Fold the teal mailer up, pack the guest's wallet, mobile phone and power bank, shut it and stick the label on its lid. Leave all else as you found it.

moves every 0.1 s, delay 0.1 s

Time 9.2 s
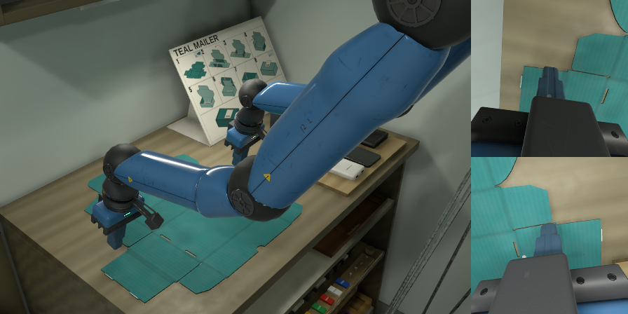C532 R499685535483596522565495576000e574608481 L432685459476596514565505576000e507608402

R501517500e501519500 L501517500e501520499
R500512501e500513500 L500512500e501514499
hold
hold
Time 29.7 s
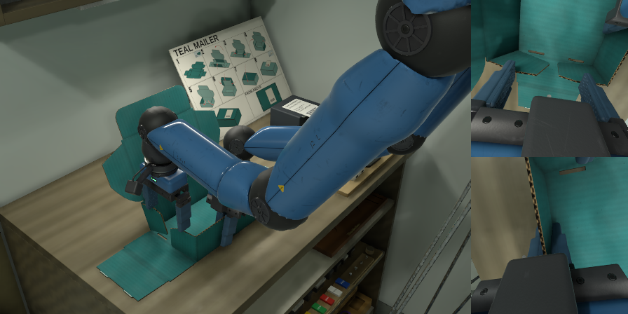C532 R490693469482595476425502566010e575619465 L461675469499600508574506433094e514616406

L505520493
R500510500
L504519494
R500502500499503498500 L501516497498500498500
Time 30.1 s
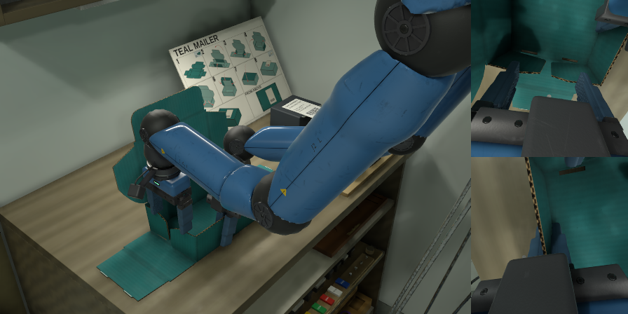C532 R490693469482595475425503566010e575619465 L463676468502600505574502432078e515617406

R496484504500510498500
R496466504500516496500
R498457503501517496500
R500458503501517496475
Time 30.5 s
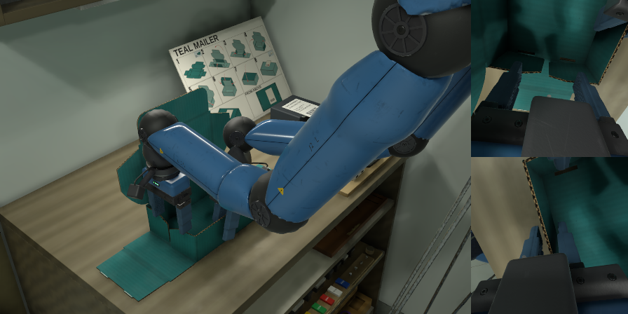C532 R490683469482596478438506578025e578621464 L463677467503600504574501432076e515617406

R501463507501518496500
R505473516501518495500
R511486527500517495500
R516496535500517495500
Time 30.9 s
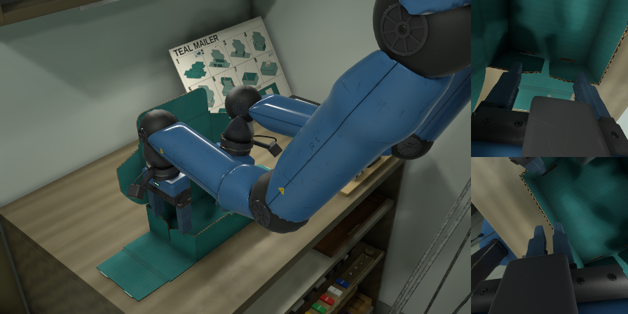C532 R492669472482597484458507590007e579621464 L463677467502600504574501432076e515617406

R518501539501518496500
R518503540501518496500
R519503540501517495500
R519503540501517495500
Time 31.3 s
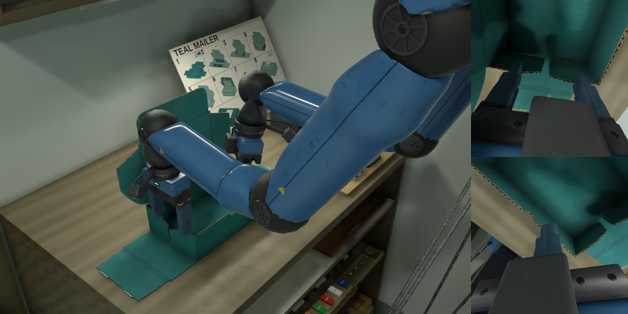C532 R502668490485598490488508599000e584622468 L463677467502600504574501432076e515617406

R519504540501517496500
R519504540502517496500
R518503540502517496500
R518504540501518495500
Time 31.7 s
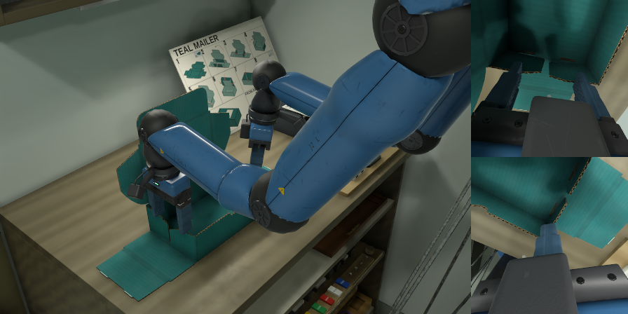C532 R510668505488599494511507599000e586622471 L463677467502600504574501432076e515617406

R518507539501518495500
R518511538501517496500
R517515537501517496500
R516518536502517496500
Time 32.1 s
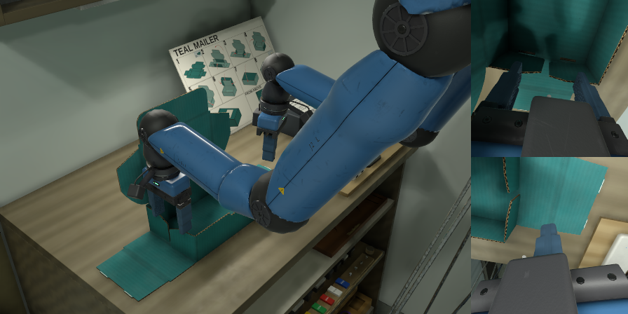C532 R519671522493600498537504593000e586621476 L463677467502600504574501432076e515617406

R515521534502517495500
R514523531501516496500
R512522529501515497500
R508517520501511497500
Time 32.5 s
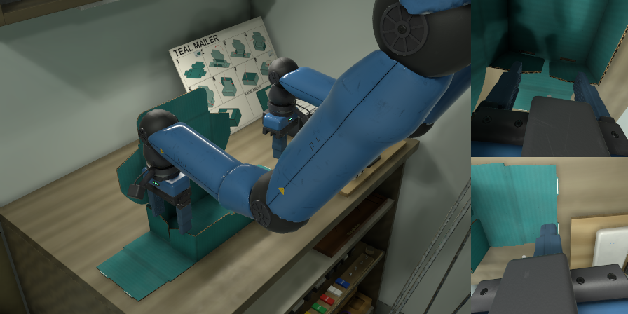C532 R527679537499600501560500580000e585619482 L463677467502600504574501432076e515617406

R502509510501505498500
R499503503
hold
hold
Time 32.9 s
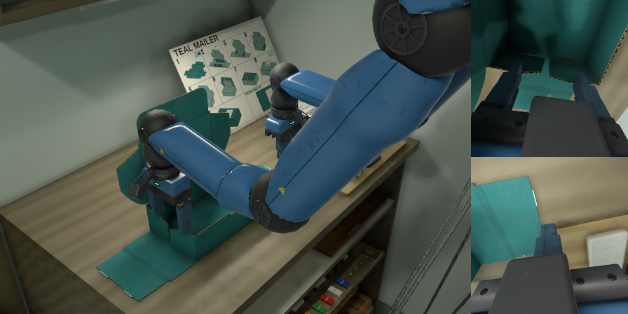C532 R529684542502600502568497574000e584618485 L463677467502600504574501432076e515617406

hold
hold
R497502501
R495503502
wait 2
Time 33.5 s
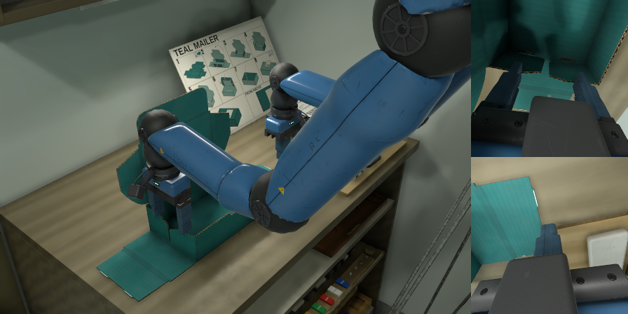C532 R529684542502600502568497574000e584618486 L463677467502600504574501432076e515617406

hold
R498512501
R498522500
R498523500
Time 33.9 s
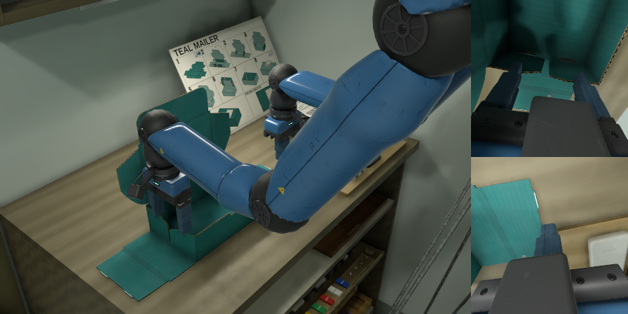C532 R528686542502600502568497574000e583617486 L463677467502600504574501432076e515617406

R498518501
R499514501
R498511500
R496506499
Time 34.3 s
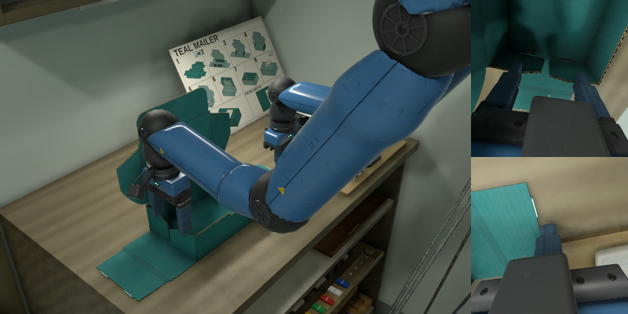C532 R529694542502600502568497574000e582617487 L463677467502600504574501432076e515617406

R494504497
R493504495
R492503494
R493499495498500502500
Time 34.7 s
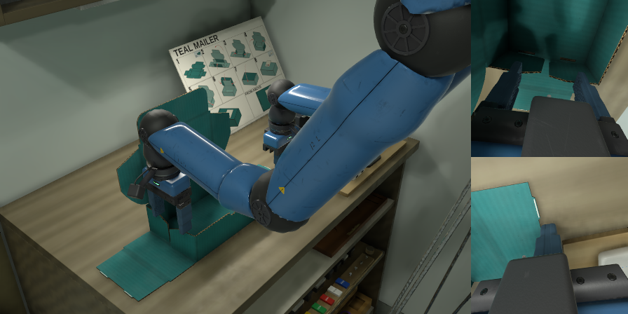C532 R528694541502600502568497574000e582617487 L463677467502600504574501432076e515617406

R493494495495500504500
R492490495491500508500
R492488493488500511500
R491485492486500512500
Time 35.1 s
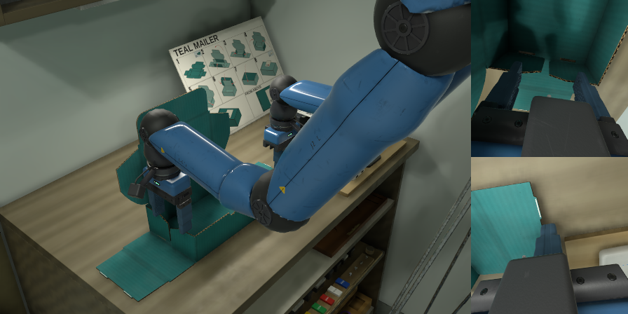C532 R527692541497600497568505573000e583617487 L463677468502600504573501432076e515617406

R488484489485500512500
R485486486485500513500
R483489484485500513500
R481495481485500513500
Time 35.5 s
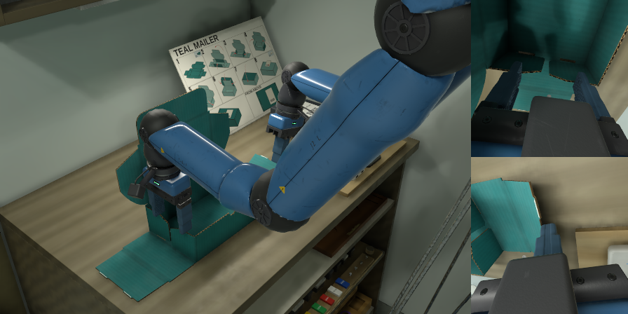C532 R525684538479595478565531570000e586617490 L463677468502600504573501432077e515617406

R480501480486500512500
R483508485490500509500
R487512490
R491517493502500498500
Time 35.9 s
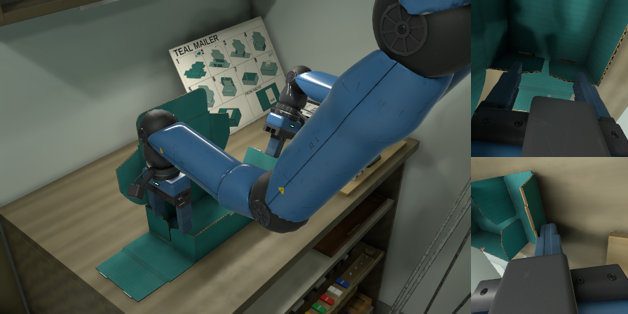C532 R518683531464585461557553562000e586616492 L463677467503600504574501432076e515617406

R495520497507500493500
R498521499510500490500
R498519500513500488500
R498513500514500487500
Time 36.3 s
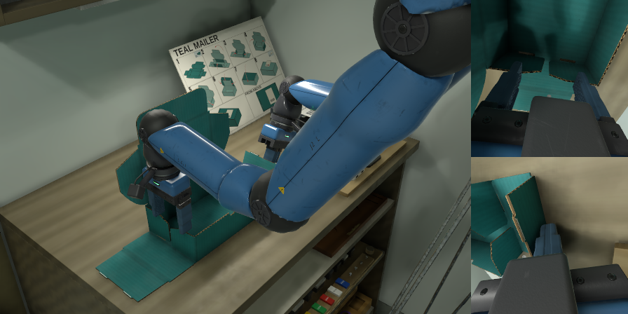C532 R517690529471590468561544566000e584616490 L463677468502600504574501432076e515617406

R498507501514500487500
R498505500514500487500
R497504499513500488500
R496503499510500490500
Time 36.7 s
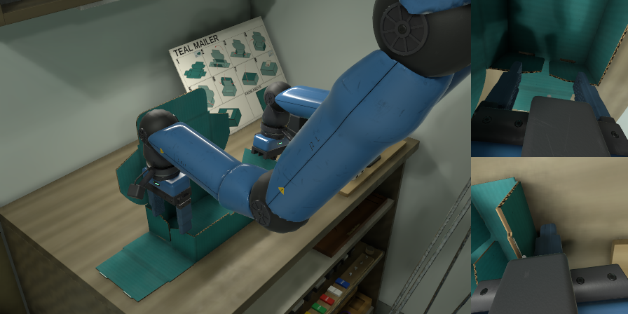C532 R517694529489599488567517573000e581617485 L463677468503600504574501432076e515617406

R495503499507500493500
R495503498505500495500
R494502497505500496500
R494498497
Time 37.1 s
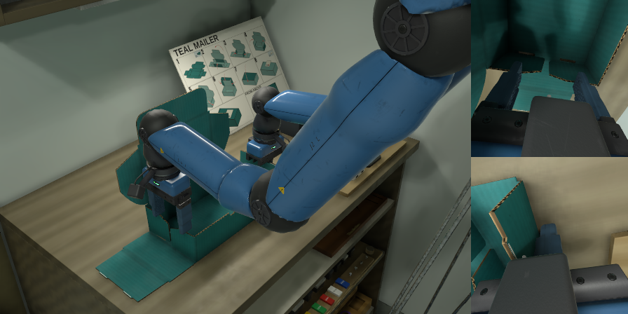C532 R516694528500600499568501574000e578616483 L463677468502600504574501432076e515617406

R494494497
R494489497496500502500
R493485496493500506500
R490482493491501511500
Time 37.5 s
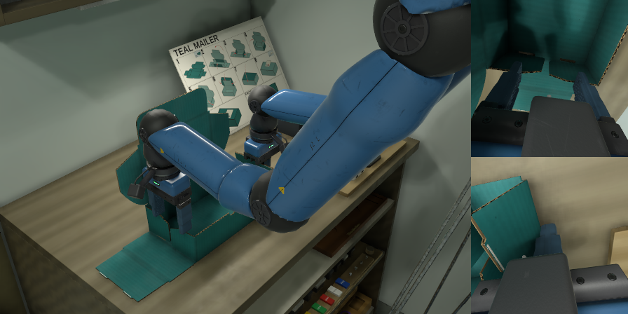C532 R515691527500600500568500574000e578616482 L463677468502600504574501432076e515617406

R488480490490501514500
R485482488490501516500
R484486488491502517517
R485491490492503517500
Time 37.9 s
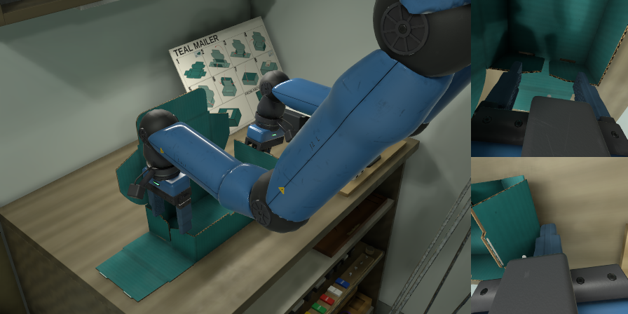C532 R511683523481597487566523571000e583619481 L463677468502600504574501432076e515617406

R488496492493503517536
R491499496495504515500
R493499499498504512540
R496496502500503508528
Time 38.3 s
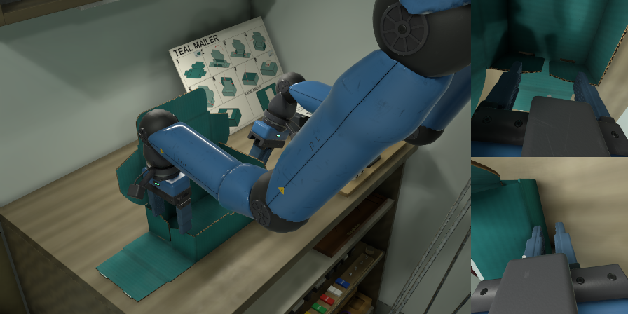C532 R507680519456588479561546565026e590622478 L463677467502600504574501432076e515617406

R498492503502502505523
R499491504502502503500
R499491504502502503500
R499495503501502502500
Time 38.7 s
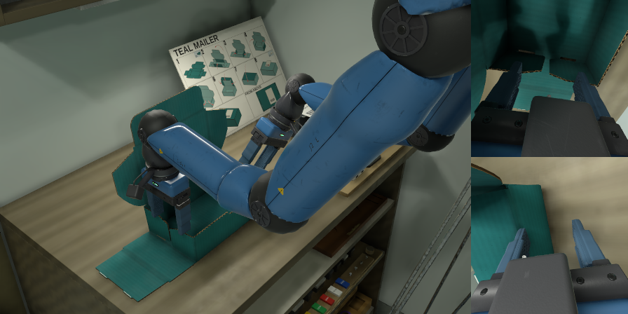C532 R506676520448584483559550564063e594624475 L462677467502600504574501432076e515617406

hold
hold
hold
R497501500
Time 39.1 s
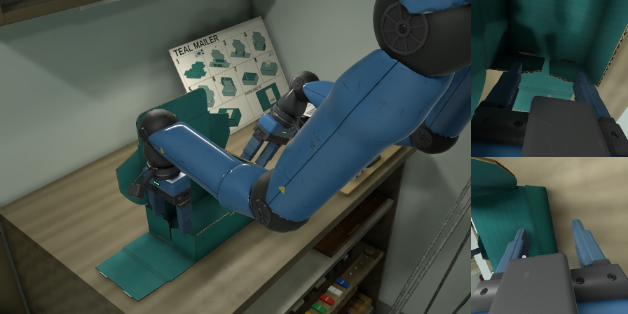C532 R507674521446583485559550563063e595624474 L463677468502600504574501432076e515617406

hold
hold
R490501491501501500500
R483501482501501501497
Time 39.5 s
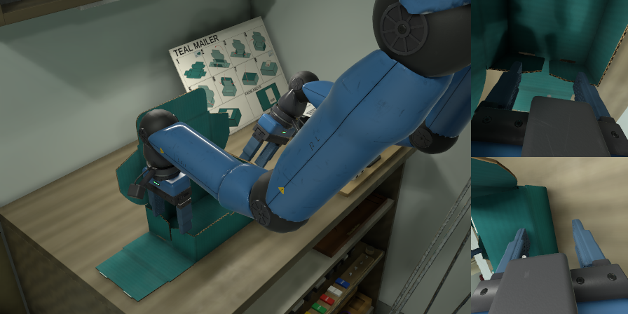C532 R507674521446583485559550563063e595624474 L463677468503600504574501432076e515617406

R480503480502501500500
R481505482503501499494
R482506485506501499500
R485509488508502497494
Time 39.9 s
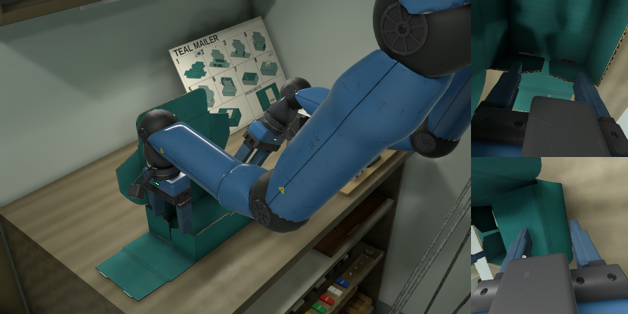C532 R499675512445583490560547564057e594625470 L463677468503600504574501432076e515617406

R489511493511502494500
R492513498513502493493
R495513502514501492500
R495515502515501492495
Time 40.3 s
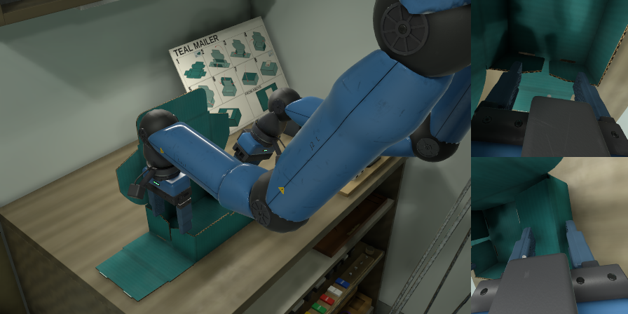C532 R496678509451587504565533569044e593625468 L463677468503600504574501432076e515616406

R496515504515501492500
R497514504514501492497
R499514506514500493500
R501513508514500493500
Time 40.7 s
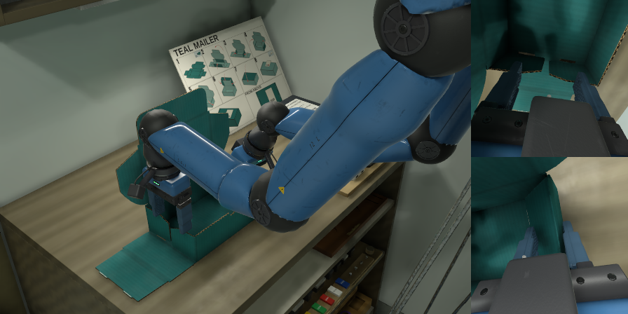C532 R495683510462589525568508573038e590625465 L463677468503600504574501432076e515617406

R502512510515500493500
R502511511515500494500
R501510509510500496500
R500508506
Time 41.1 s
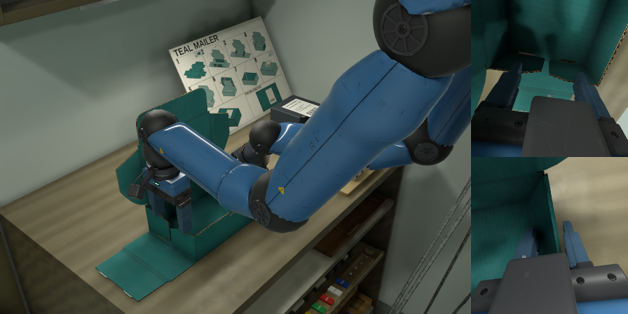C532 R496687513470584546567484572038e588624464 L463677468503600505574501432076e514616406

hold
hold
R500504503500500499478
hold
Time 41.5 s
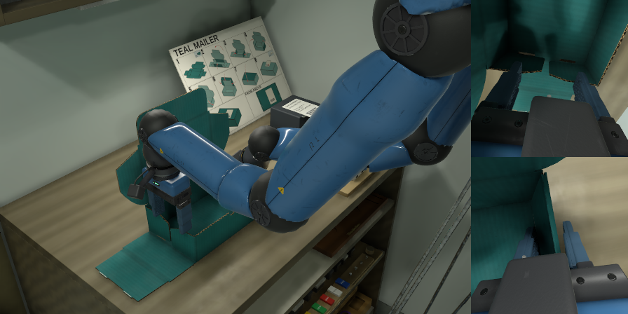C532 R496688514471583547567483572038e588624464 L463677468503600504574501432076e515617406

hold
hold
hold
hold
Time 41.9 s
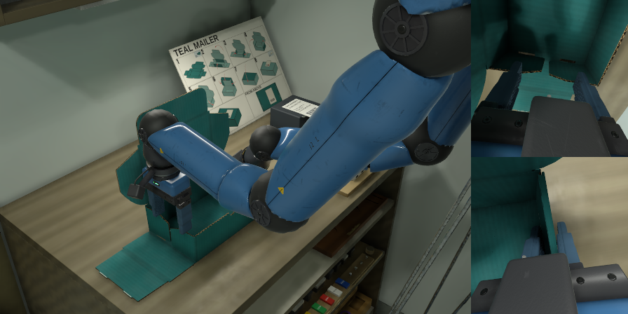C532 R497688514469584546567485573022e589624464 L463677468503600504574501432076e515617406

hold
R498506501
R498509501502502498509
R498512501
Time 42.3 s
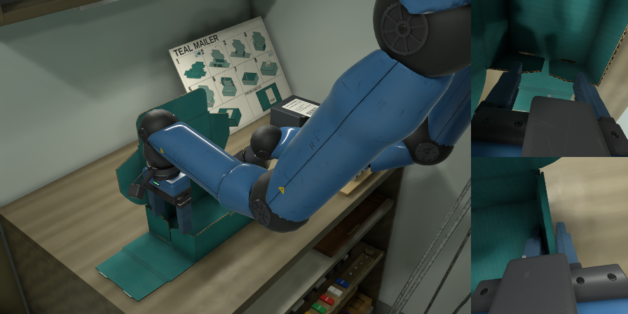C532 R497688514470584545567485573021e589624464 L463677468502600504574501432076e515616406

R498516501
R498517501
R499518501501501499510
R498519501501501499500
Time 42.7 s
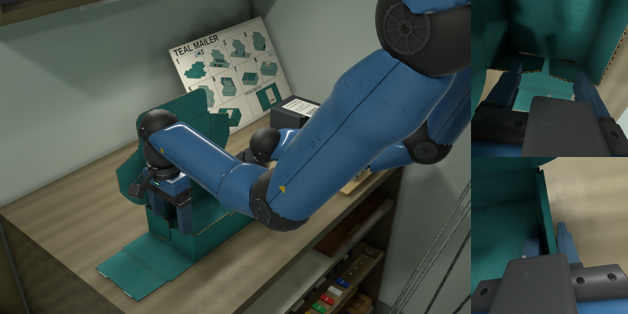C532 R497690515470584546567484573023e588624464 L463677468502600504574501432076e514616407

R499519501
R498520502
R499520502
R498520503503502501490
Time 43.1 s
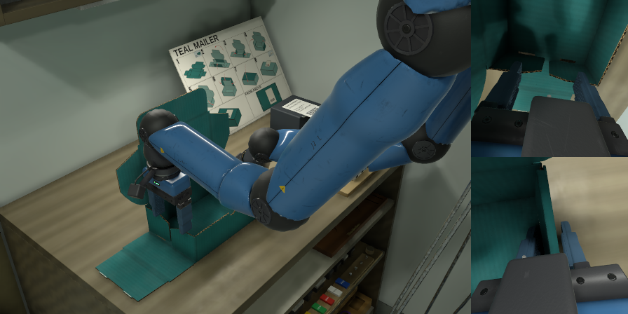C532 R497691514471585544566484574033e587624465 L463677468502600504574501432077e514616407

hold
hold
hold
hold
R499520503
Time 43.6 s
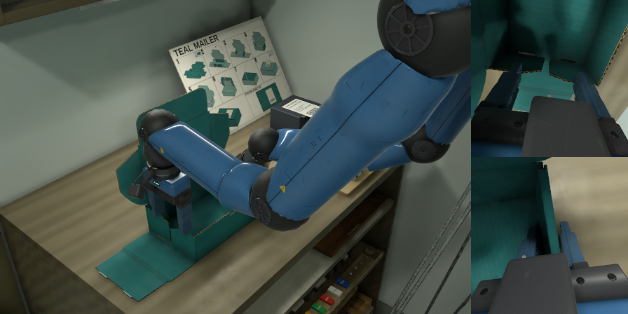C532 R497691514471585544566484574027e586624465 L463677468502600504574501432077e514616407

hold
hold
R498513502503501501510
R498506502
R498499502
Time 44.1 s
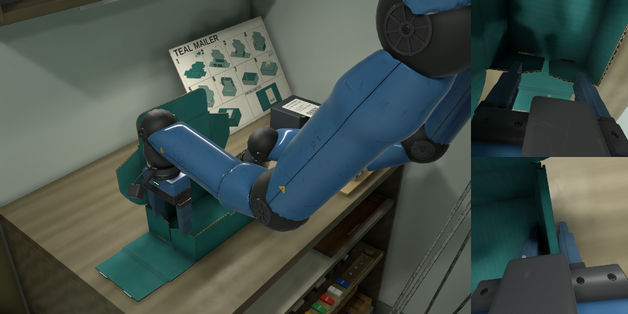C532 R497691514472586544566484573026e586624465 L463677468503600504574501432077e514616407

R497494502504501502490
R497494502504501502481
R498498502502500501500
hold
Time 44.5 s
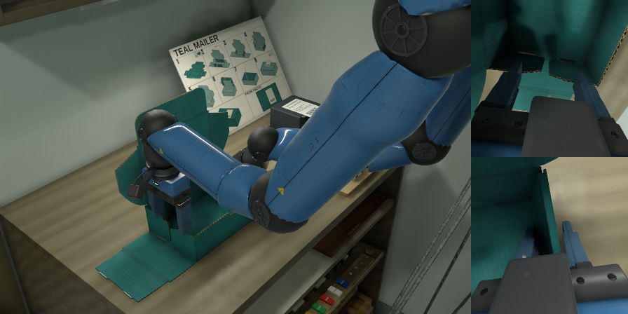C532 R497689514471584546567483572036e588624464 L463677467503600504574501432076e515617406

hold
hold
hold
hold
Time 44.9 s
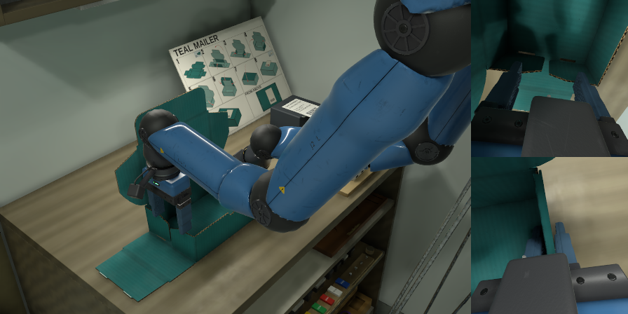C532 R497688515470584545567485573018e589624464 L463677467502600504573501432076e515617406

R498505501502501498494
R498508501502501498507
R498509501
R498509501
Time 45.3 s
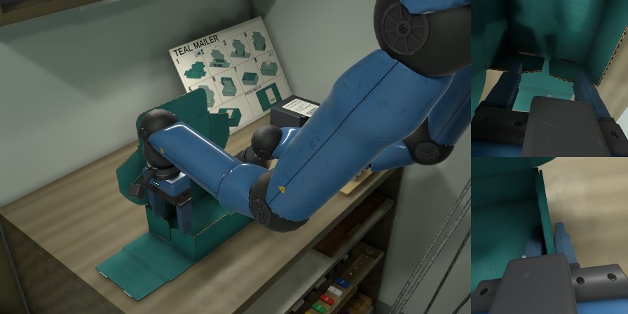C532 R497689515469584544566486574018e589624464 L463677468502600504573501432076e515616406

R498510500
hold
hold
hold
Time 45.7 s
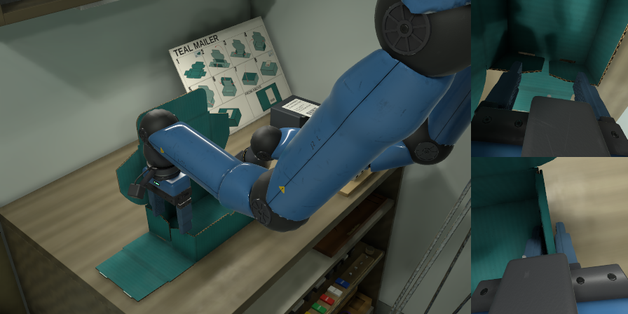C532 R497689515470584545566485573019e588624464 L463677468502600504573501432076e514616407

hold
R497511500502502498490
R497513500
R497515500502501498509
R498517500
R498519500
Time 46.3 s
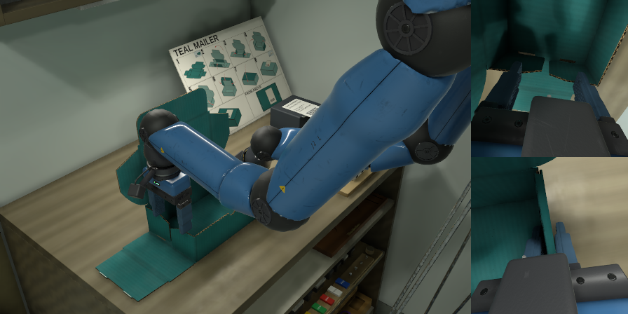C532 R497689515469584544566486574018e588624464 L463677468502600504573501432076e514616407

R498521501
R498519501
hold
hold
